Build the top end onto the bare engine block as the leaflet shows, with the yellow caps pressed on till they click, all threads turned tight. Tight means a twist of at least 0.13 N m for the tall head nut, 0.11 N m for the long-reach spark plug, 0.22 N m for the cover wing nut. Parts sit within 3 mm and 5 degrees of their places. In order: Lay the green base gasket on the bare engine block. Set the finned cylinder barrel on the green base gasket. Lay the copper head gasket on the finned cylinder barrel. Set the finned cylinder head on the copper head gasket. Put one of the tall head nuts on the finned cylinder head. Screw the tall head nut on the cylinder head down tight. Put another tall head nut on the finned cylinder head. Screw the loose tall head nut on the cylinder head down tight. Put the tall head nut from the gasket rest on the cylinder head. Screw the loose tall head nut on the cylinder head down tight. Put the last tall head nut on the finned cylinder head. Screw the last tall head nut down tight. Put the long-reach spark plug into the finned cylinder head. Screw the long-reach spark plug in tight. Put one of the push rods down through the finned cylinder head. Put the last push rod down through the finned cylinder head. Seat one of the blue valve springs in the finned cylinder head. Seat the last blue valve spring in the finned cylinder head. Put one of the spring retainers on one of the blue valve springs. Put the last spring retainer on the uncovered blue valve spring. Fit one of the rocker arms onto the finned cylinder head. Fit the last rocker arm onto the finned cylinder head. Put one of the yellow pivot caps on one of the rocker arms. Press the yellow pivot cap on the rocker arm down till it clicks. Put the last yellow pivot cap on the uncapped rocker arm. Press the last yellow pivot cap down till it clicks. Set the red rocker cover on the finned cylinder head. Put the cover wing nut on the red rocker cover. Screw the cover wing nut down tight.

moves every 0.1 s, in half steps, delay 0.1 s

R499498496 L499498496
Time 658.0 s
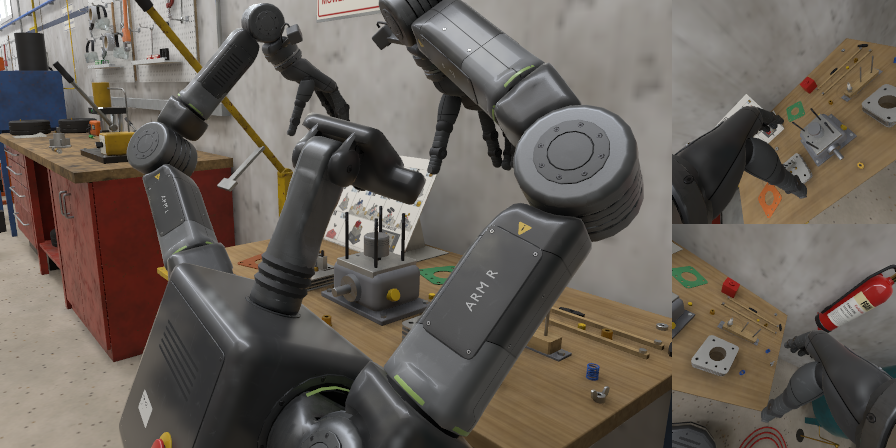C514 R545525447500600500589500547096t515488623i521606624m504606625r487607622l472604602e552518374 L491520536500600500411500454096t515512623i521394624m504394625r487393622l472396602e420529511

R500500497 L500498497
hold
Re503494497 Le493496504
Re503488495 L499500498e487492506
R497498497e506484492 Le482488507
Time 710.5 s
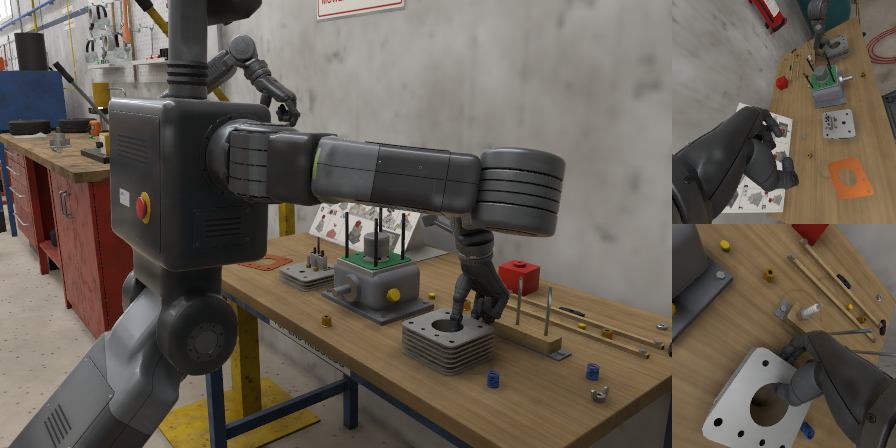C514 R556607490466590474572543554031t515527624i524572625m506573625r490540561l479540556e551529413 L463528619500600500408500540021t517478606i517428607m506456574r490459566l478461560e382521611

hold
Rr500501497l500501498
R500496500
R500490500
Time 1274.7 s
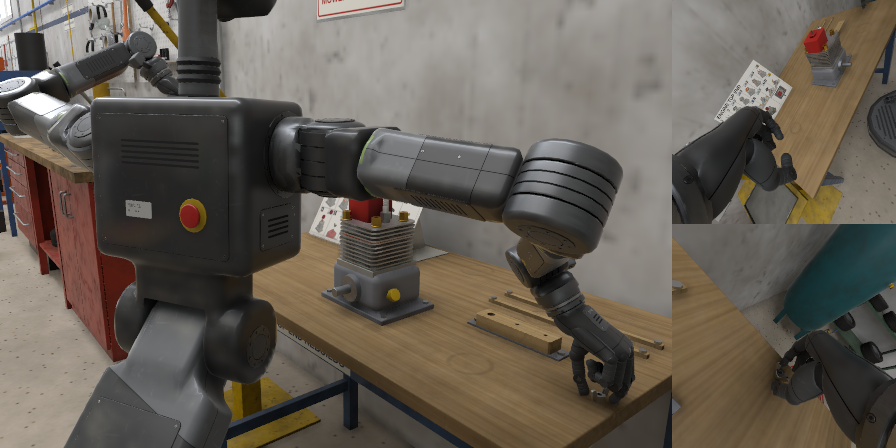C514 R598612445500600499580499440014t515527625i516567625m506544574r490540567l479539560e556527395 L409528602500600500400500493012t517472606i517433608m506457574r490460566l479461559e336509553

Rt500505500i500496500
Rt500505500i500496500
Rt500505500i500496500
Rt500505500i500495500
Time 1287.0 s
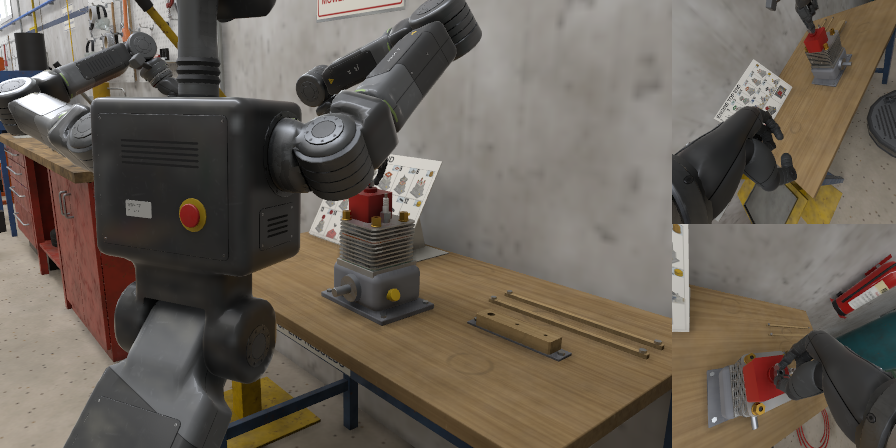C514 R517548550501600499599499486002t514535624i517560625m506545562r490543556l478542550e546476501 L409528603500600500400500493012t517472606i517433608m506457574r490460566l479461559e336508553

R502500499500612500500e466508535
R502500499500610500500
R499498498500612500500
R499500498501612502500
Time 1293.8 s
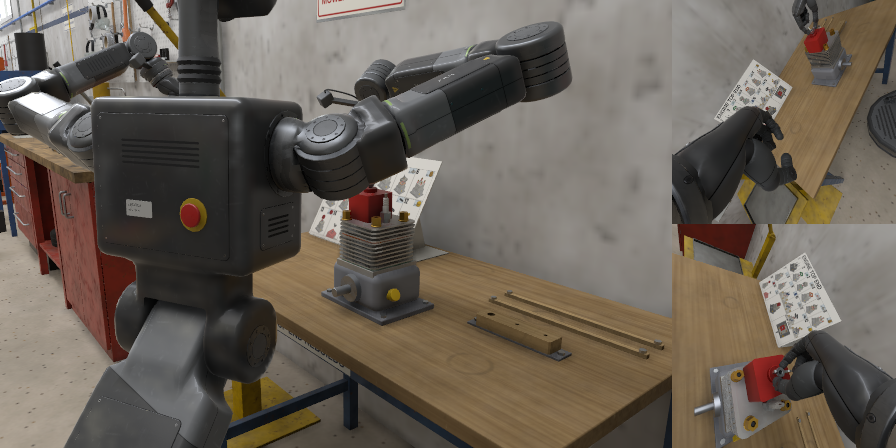C514 R517548550500600500508500600005t515533625i515563625m507543574r490540566l479539560e573491470 L409528603500600500400500493012t517472606i517433608m506457574r490460566l479461559e336508553

R501500497500582500500t501512496i502489496m500500497r500500497l501500497
R499498498500608500500t501514495i502486495
R497498499500618500500t502513496m500500497r500500497e425440597
R497498499500624500500t504513496i502487496m500500497r500500497l501500497e410440595
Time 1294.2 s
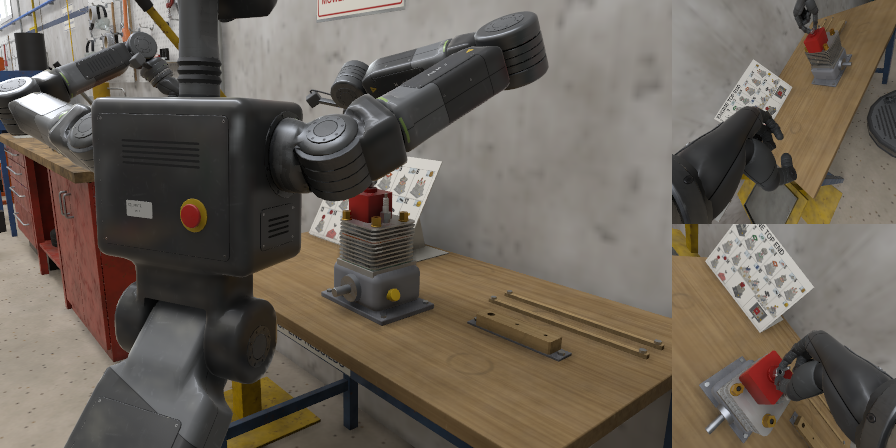C514 R517548550500600500560500580002t513535623i516561624m507543571r490540563l479539557e567487480 L409528603499600500400499493012t517472606i517433608m506457574r490460566l479461559e336508553

R500496500500628500500m500500497
R500498500499626498500t505513496m500500497r500500497e411462577
R500498500499624498500t506513496m500500497r500501497l500500498e406456559
R502498499499626498500
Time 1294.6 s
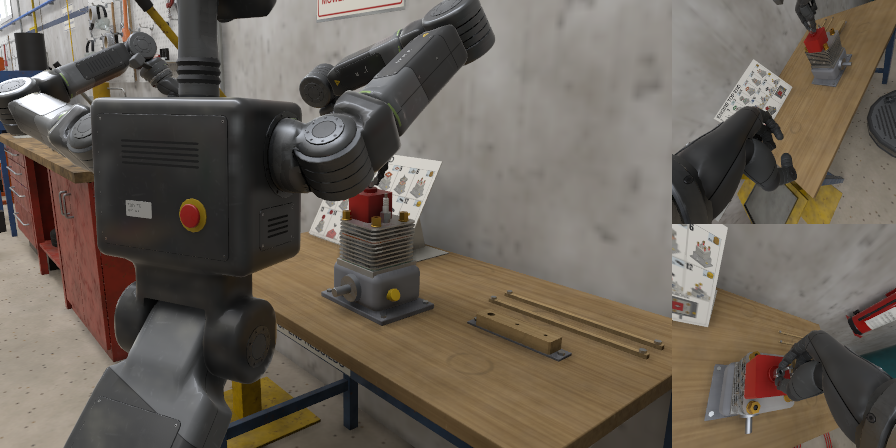C514 R517548550500600500600500505002t512535624i516561625m507543567r490540560l480539554e550478498 L409528603500600500400500493012t517472606i517433608m506457574r490460566l479461559e336508553

R502498499500626500500m500500497r500501498l500501498e446498544
R503498501500624500500
R503498501501626502500
R503498501501624502500m500501499r499501499l500501499
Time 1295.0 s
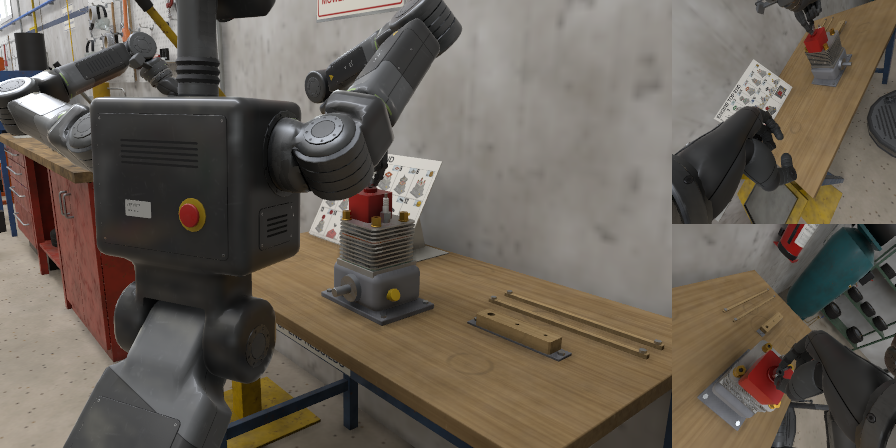C514 R517548550501600500568499427002t514535624i516561625m507543564r491541558l479540552e538475507 L409528603500600500400500493012t517472606i517433608m506457574r490460566l479461559e336508553

R504498500501624502500
R504498498500626500500
R504498498501624502500t506514495m500501499r500501499l500501499
R504498498501594502500
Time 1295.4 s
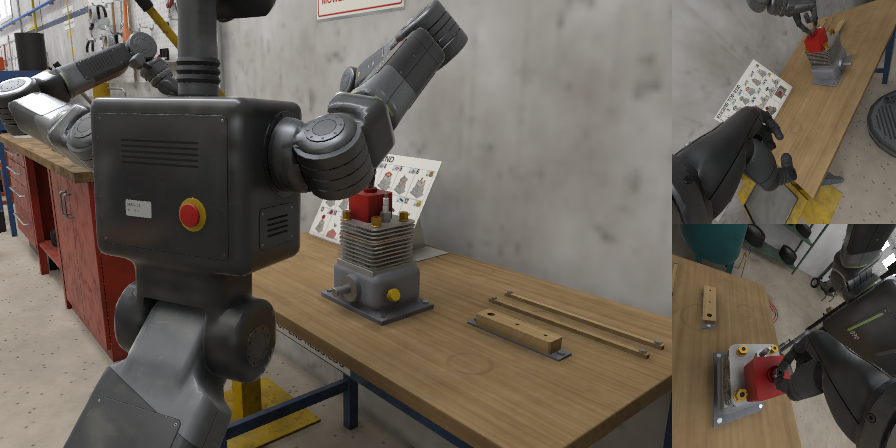C514 R517548550501600500489500401003t514535624i516561625m507544563r490542557l479541551e541480508 L409528603500600500400500493012t517472606i517433608m506457574r490460566l479461559e336508553

hold
R503496496501512502500
hold
hold
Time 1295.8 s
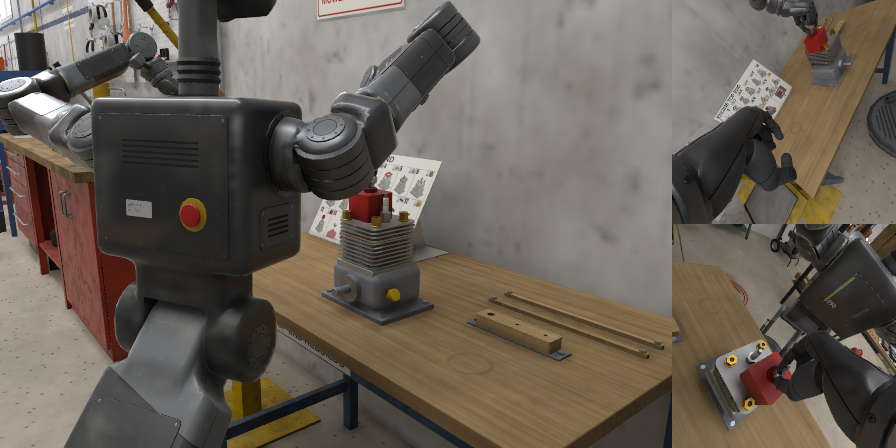C514 R517548550501600499460500408004t514534624i516561625m507545563r490542556l478542551e546481505 L409528603500600500400500493012t517472606i517433608m506457574r490460566l479461559e336508553

R504482498501492502500t504510497i501492497r500501500
R503466496501478502500t501502500i500498500r500501500
R501464497501442502500t499499500i500501500r500499500e470484512
R498478496500406500500t499495501i500505501r500499500e462486518
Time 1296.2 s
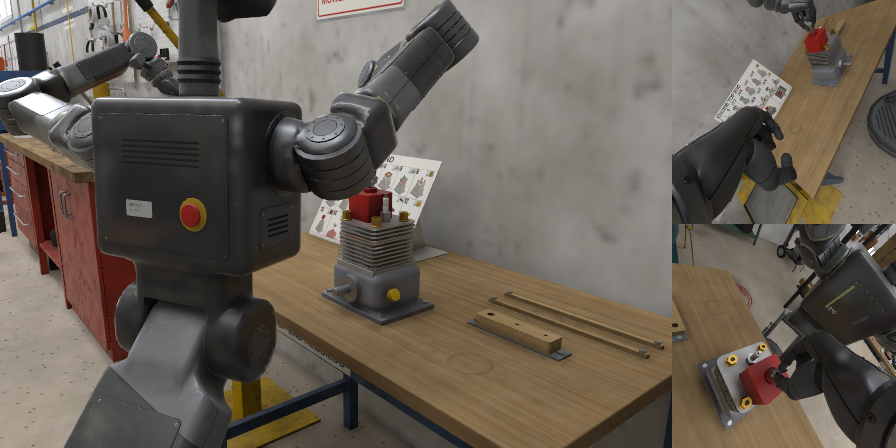C514 R518545550500600500470500405000t515537623i516558624m507545562r490543556l478542551e545480505 L409528603500600500400500493012t517472606i517433608m506457574r490460566l479461559e336508553

R497490499500386500500t499490501i499508501m500500502r500498502l500499501e466488517
R499496498500382500500m500499507r500499504l501498506e480488505
R501498497500380500500t501494500m499499508r500499508l500499504
R502498495500382500500m499499507l500499503e499478480
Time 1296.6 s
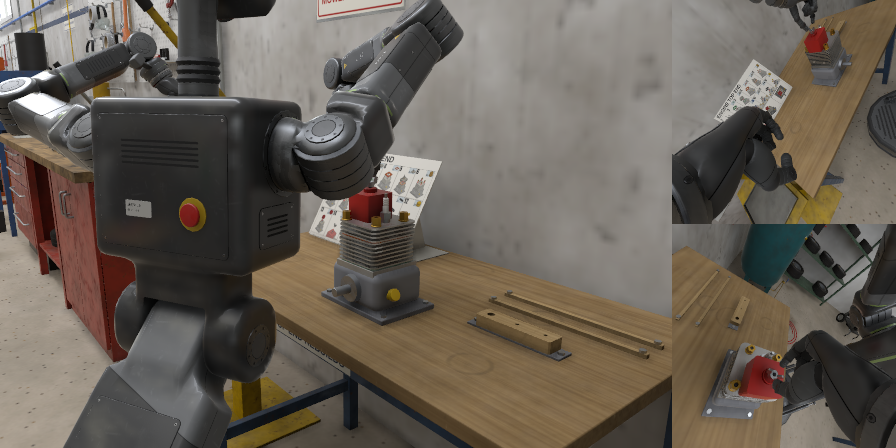C514 R517543550500600500546500411012t514528624i516566625m507544567r490541559l479540554e539477508 L409528603500600500400500493012t517472606i517433608m506457574r490460566l479461559e336508553

R502498495500382500500m500500505l500500502e497462466
R500498496500384500500m500499503r500500502
R500498496500382500500m500500502r500500502e532480451
R503498496500382500500l500500502
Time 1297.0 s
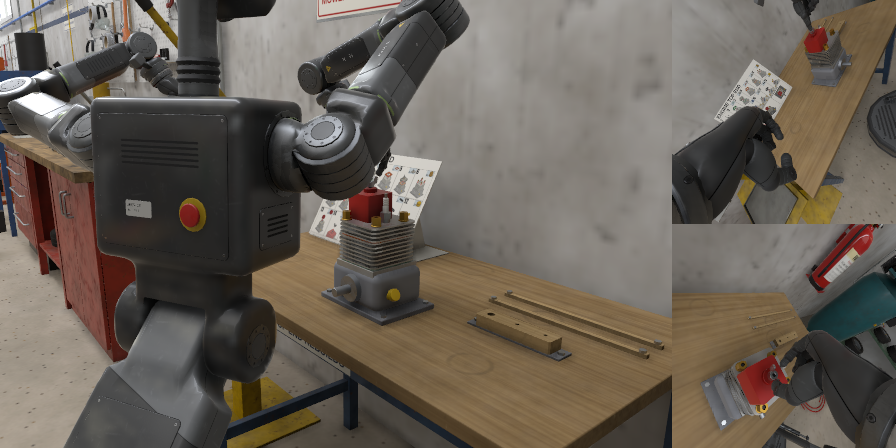C514 R517543550500600500597500475014t515526624i515567625m506543573r490540565l478540557e540472502 L409528603500600500400500493012t517472606i517433608m506457574r490460566l479461559e336508553

R503498496500384500500
R503498496500384500500m500500501
R503498496501382502500l501500501
R503498496501384502500
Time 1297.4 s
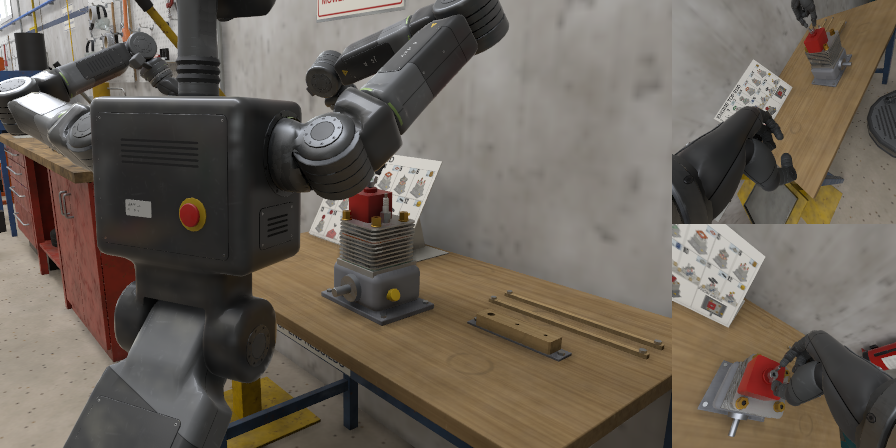C514 R517543550500600500583500555014t515526624i515567625m506543574r490540566l478540558e553474489 L409528603500600500400500493012t517472606i517433608m506457574r490460566l479461559e336508553

R504500498500386500500
R504502498500390500500t500501500i500498500l500499501
R504518498502422499500t500504500i500496500
R502536499501458502500i500496500e524538477
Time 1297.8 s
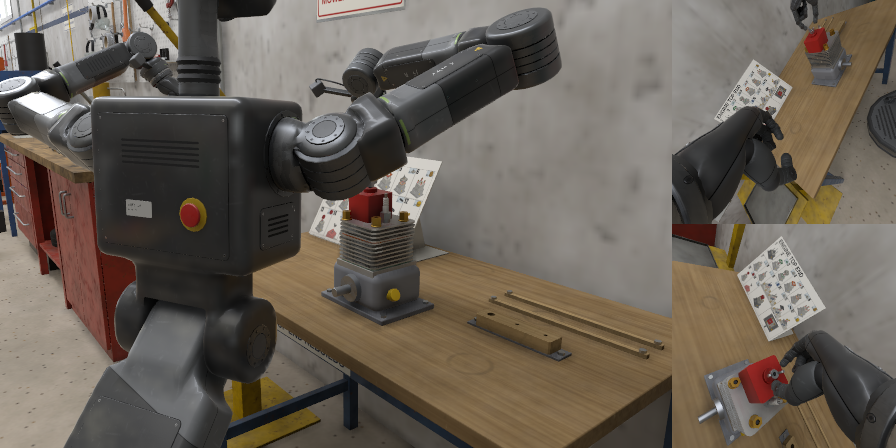C514 R517543550500600500521500598013t515527624i515566625m506543574r490540566l479539559e570487473 L409528603500600500400500493012t517472606i517433608m506457574r490460566l479461559e336508553

R500532500t500504500i500495500
R500514500500500500500t500503500
R501502497500538500500t500501500i500498499e491500531
R501500497498582501500t501504499i501494498m500500499r500500499l500500499
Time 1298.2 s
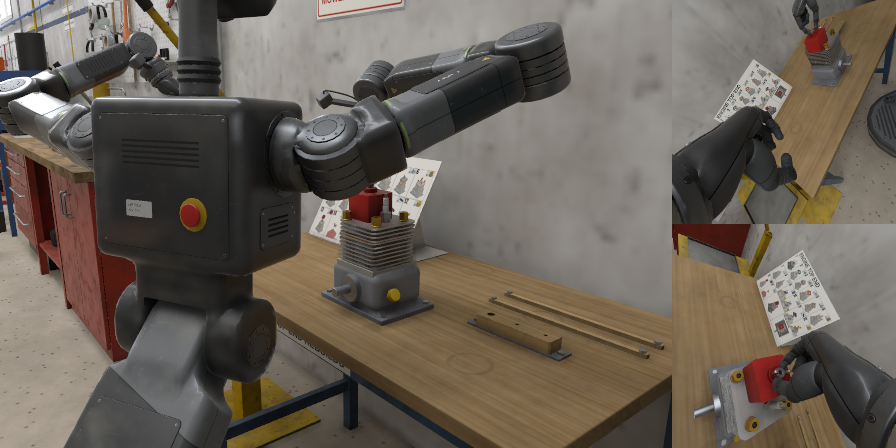C514 R518548550500600500519500598007t515532624i515563626m506543574r490540566l479539560e572491472 L409528603500600500400500493012t517472606i517433608m506457574r490460566l479461559e336508553

R499500498500610500500t501509497i502488496m500500497r500500497l501500497
R499498498500620500500t501512496i502485495e420436597
R499498498500622500500m500500497r500500497l501501497e411440592
R501498497499626498500t502512496i502486495m500500497r500500497l501500497
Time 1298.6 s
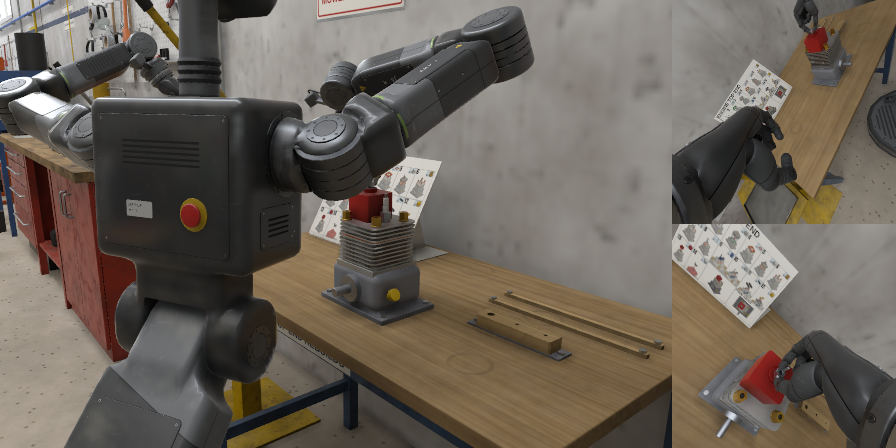C514 R517549550499600500577501564003t514534623i516561625m506543572r490540563l479539557e563484486 L409528603499600500400499493012t517472606i517433608m506457574r490460566l479461559e336508553

R500498496499624498500m500500497e406456572
R501498497499624498500m500500497r500500497l500500498e404454558
R501496497499624498500t503510497i502487496m500500497r500500497l500500498
R499496498500624500500t502507498i501491497m500500497l500500498
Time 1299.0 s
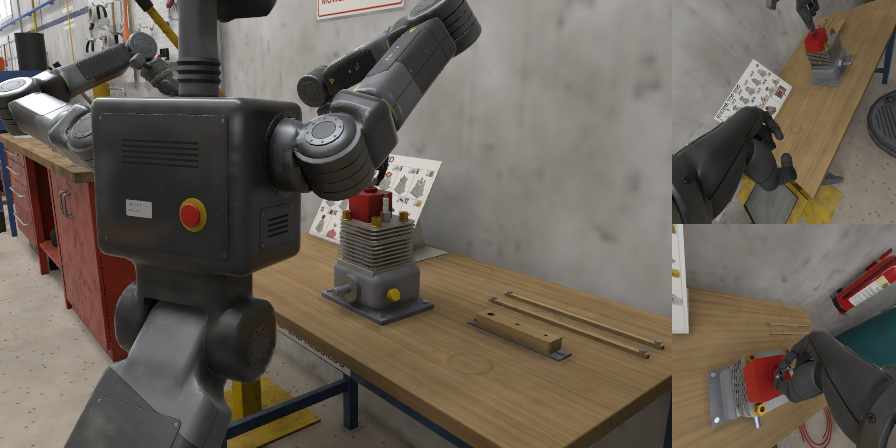C514 R517549550500600500598500482003t514534623i516560625m507544568r491540560l479539554e545475500 L409528603500600500400499493012t517472606i517433608m506457574r490460566l479461559e336508553

R501498497500622500500t503509498i502489497m500500497r499501498l500501498e474518537
R501498497500620500500t503511497i502487496m500500497
R499498498500620500500t503513496r500501498
R502498499500622500500t503510497i501489497m500501498r500501499l500501499
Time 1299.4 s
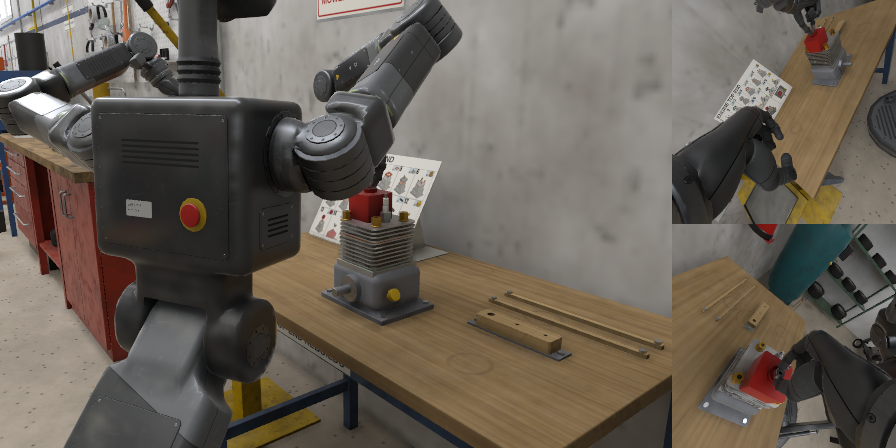C514 R517549550501600500540499408003t515534624i516560625m507544564r490541557l479540552e539479509 L409528603500600500400500493012t517472606i517433608m506457574r490460566l479461559e336508553

R502498499500622500500t502507498i501492497r500501499
R504498498502622499500t502503499i500495498r500502499
R501498497502590499500t502504499i500494498l500501500
R501498497501542502500m500500501
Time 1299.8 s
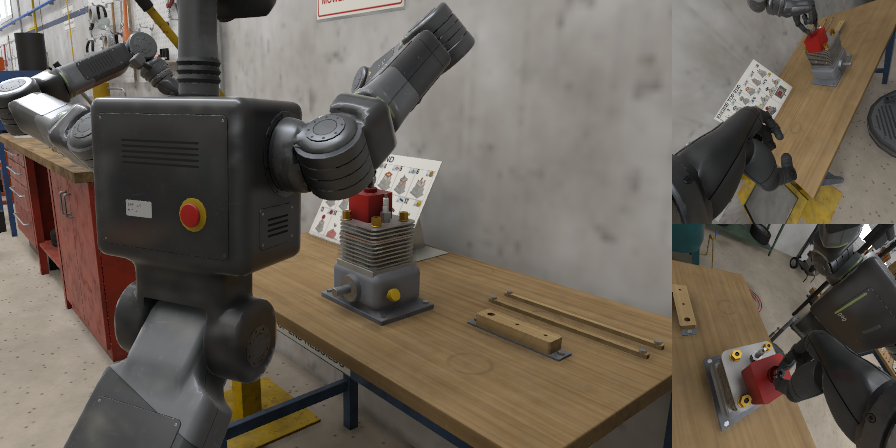C514 R517549550501600499469500405005t515533623i516561625m507545563r490542556l478541551e544481507 L409528603500600500400500493012t517472606i517433608m506457574r490460566l479461559e336508553

R501498497501510502500t502505499i501493498
Rt502504499i500495499
Ri501495499r499500501
R501492497500498500500t501503499i500496499
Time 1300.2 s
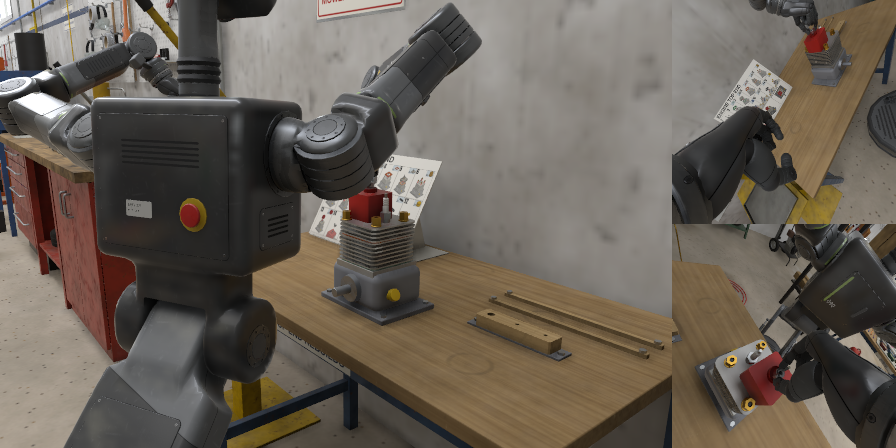C514 R517549550500600499460499409005t515533624i515561625m507545564r490543556l478542551e546481505 L409528603500600500400500493012t517472606i517433608m506457574r490460566l479461559e336508553

R501478497500490500500t500501500i500499500r500500499
R501466497500472500500t500499500i500501500r501500499
R501470497502434499500t500498500e472486511
R498482496500400500500t500497500i500503500r500500501e464486518
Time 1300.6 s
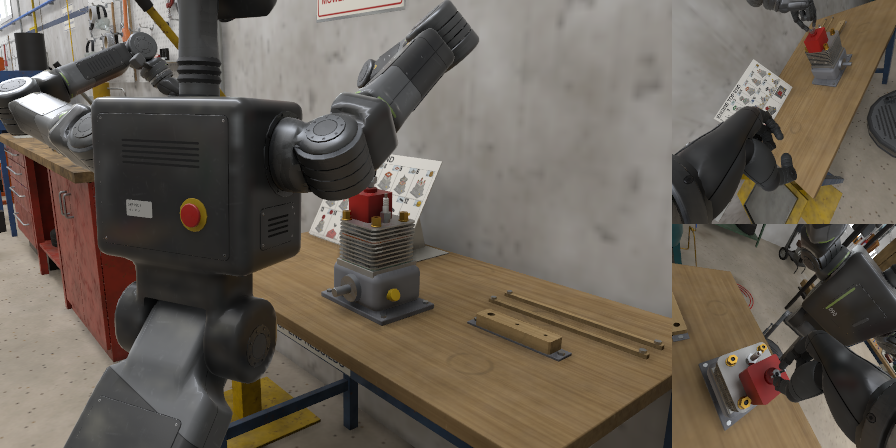C514 R517544550500600500472500404005t515533624i516562625m507545564r490543556l478542551e545480506 L409528603500600500400500493012t517472606i517433608m506457574r490460566l479461559e336508553

R498492496500384500500t500495501i500505500m500498503r500497503l500500503e469488515
R500496496500384500500t500495501m500498505r500498506l500498505e482488504
R502500495500384500500m500499507r500499504l501497504
R502498495500382500500i499501500r500500503l501498504e491468478
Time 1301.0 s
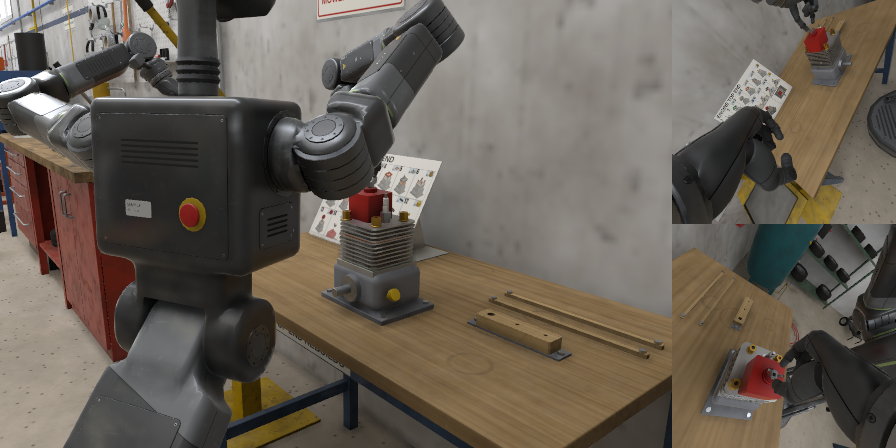C514 R517543550500600500558500419012t515527625i516567625m507543569r491541561l478540556e540477507 L409528603500600500400500493012t517472606i517433608m506457574r490460566l479461559e336508553

R500498496500380500500m500501504r499500502l501499503e488452461
R500496496499382498500m500500502l500500503e497448448
R500498496500384500500m499500502r500500502
R503498496500382500500m499500502r500500502e553490439
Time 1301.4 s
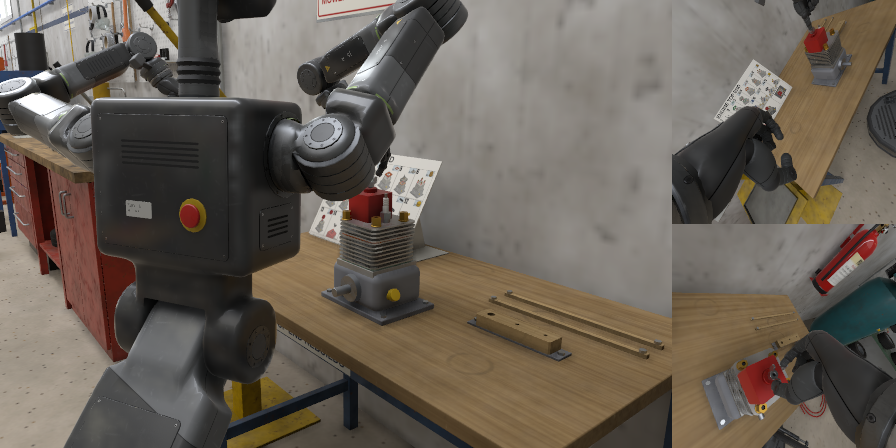C514 R517543550501600500598499479013t515527625i515567625m507543572r490541563l479539559e539470500 L409528603500600500400500493012t517472606i517433608m506457574r490460566l479461559e336508553

R505500496500382500500r500500502e576518436
R503498496500382500500m500501501r500500502
R503500496501382502500
R502498499501382502500e587556413
